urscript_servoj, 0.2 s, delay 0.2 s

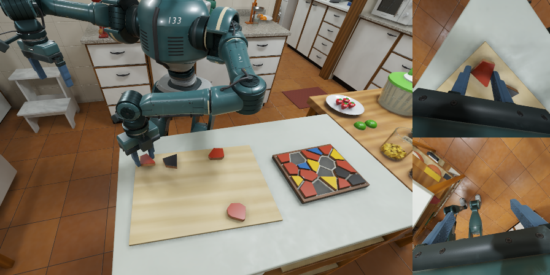R joints 108 63 -93 118 -77 98 -125, 385 -263 1082, 0 0 -100, 0 -100 0, 110. L joints 82 31 -93 98 -98 85 -48, 456 106 920, 0 1 -100, -90 43 0, 40. Torso joints 422. Base. Camera 792 432 1441, -68 -24 -69, -37 93 5
servoj([1.8899, 1.1008, -1.6292, 2.0555, -1.3364, 1.7031, -2.1753]) # right
rq_move(0) # right
servoj([1.4375, 0.5468, -1.6165, 1.7163, -1.7063, 1.4779, -0.8344]) # left
rq_move(162) # left
set_torso([0.422])
set_base([0.000, 0.000, 0.0000])

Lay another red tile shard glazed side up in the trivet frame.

servoj([1.8902, 1.1005, -1.6290, 2.0561, -1.3363, 1.7033, -2.1744]) # right
servoj([1.4862, 0.6826, -1.5685, 1.8384, -1.6533, 1.5431, -0.5908]) # left
rq_move(166) # left
set_base([0.000, 0.000, 0.0002])
